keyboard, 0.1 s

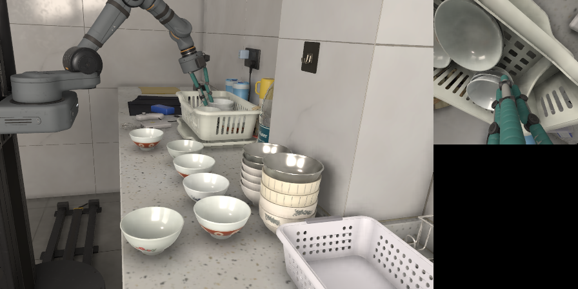R -28 273 1409, 38 92 3, -92 38 -7, 21. Camera 394, 1 31 95, 100 -5 0

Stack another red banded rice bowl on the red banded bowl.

> a2 r4
